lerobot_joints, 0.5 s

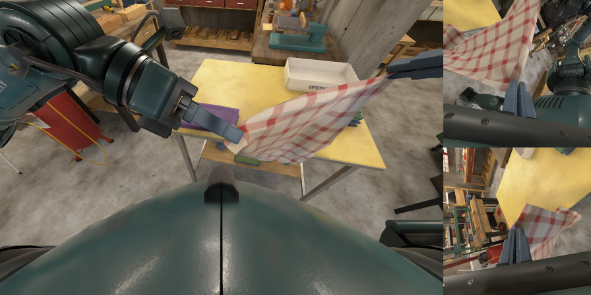R joints 102 102 -59 144 -81 67 96, 347 -288 1201, 77 28 -58, -37 -54 -75, 2. L joints 76 44 -55 139 -72 56 40, 248 -15 1156, -14 -84 -52, -76 -25 60, 3. Torso joints 407. Base. Head 0 54. Camera 102 0 1324, 58 0 -81, 0 -100 0
{"right_j1.pos": 101.8, "right_j2.pos": 102.3, "right_j3.pos": -59.4, "right_j4.pos": 143.7, "right_j5.pos": -80.6, "right_j6.pos": 66.6, "right_j7.pos": 95.6, "right_grip.pos": 2, "left_j1.pos": 76.5, "left_j2.pos": 43.8, "left_j3.pos": -54.7, "left_j4.pos": 138.9, "left_j5.pos": -71.8, "left_j6.pos": 55.9, "left_j7.pos": 40.0, "left_grip.pos": 3, "t1.pos": 406.7, "forward.pos": 0.0, "left.pos": 0.0, "turn_left.pos": 0.0, "pan.pos": -0.1, "tilt.pos": 54.3}

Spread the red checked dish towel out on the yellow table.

{"right_j1.pos": 99.5, "right_j2.pos": 107.7, "right_j3.pos": -63.5, "right_j4.pos": 136.7, "right_j5.pos": -78.9, "right_j6.pos": 62.7, "right_j7.pos": 77.7, "right_grip.pos": 0, "left_j1.pos": 82.3, "left_j2.pos": 30.7, "left_j3.pos": -63.4, "left_j4.pos": 136.8, "left_j5.pos": -88.7, "left_j6.pos": 53.1, "left_j7.pos": 58.1, "left_grip.pos": 4, "t1.pos": 406.7, "forward.pos": 0.0, "left.pos": 0.1, "turn_left.pos": 0.0, "pan.pos": 0.0, "tilt.pos": 54.3}
